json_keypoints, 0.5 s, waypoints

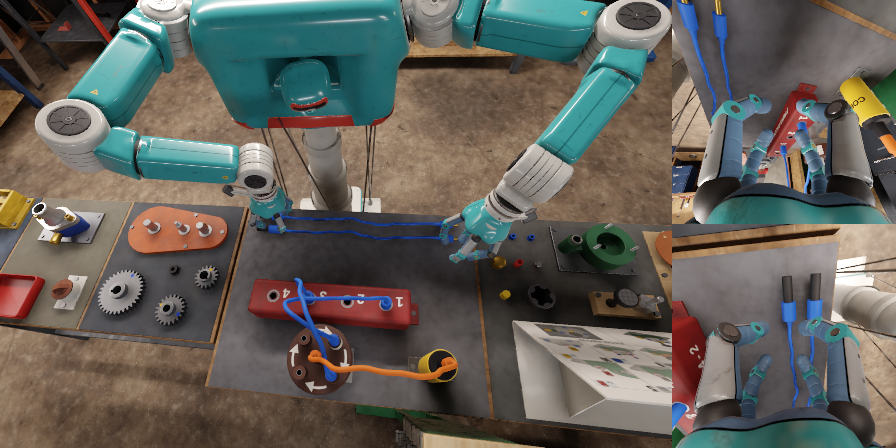R 337 -89 934, 0 -9 -100, -60 79 -7, 47, tips 0 -30 123, 30 0 123, 0 30 123, -30 0 123. L 445 330 1011, 18 -32 -93, 53 82 -19, 41, tips 0 27 123, 27 0 123, 0 -27 123, -27 0 123. Base. Camera 708 143 1628, -45 -9 -89, -5 100 -8
{"right": {"points": [337.3, -78.2, 1053.0, 357.2, -115.6, 935.9, 317.0, -62.9, 931.1], "thumb": [0.0, -30.0, 123.4], "index": [30.1, 0.0, 123.3], "middle": [0.0, 29.9, 123.3], "ring": [-29.8, 0.0, 123.3]}, "left": {"points": [423.7, 368.7, 1122.9, 461.1, 354.9, 1005.6, 428.4, 304.6, 1017.1], "thumb": [0.0, 27.1, 123.3], "index": [27.4, 0.0, 123.4], "middle": [0.0, -27.4, 123.4], "ring": [-27.2, 0.0, 123.0]}, "base": [0.0, 0.0, 0.000]}

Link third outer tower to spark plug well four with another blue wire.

{"right": {"points": [334.5, -77.5, 1036.6, 352.9, -118.3, 920.4, 311.4, -67.1, 914.7], "thumb": [0.0, -30.1, 123.4], "index": [30.2, 0.0, 123.3], "middle": [0.0, 30.0, 123.3], "ring": [-29.9, 0.0, 123.2]}, "left": {"points": [350.1, 312.9, 1039.9, 373.4, 355.1, 925.8, 328.8, 314.3, 917.9], "thumb": [0.0, 26.5, 123.4], "index": [26.6, 0.0, 123.2], "middle": [0.0, -26.6, 123.3], "ring": [-26.5, 0.0, 123.0]}}
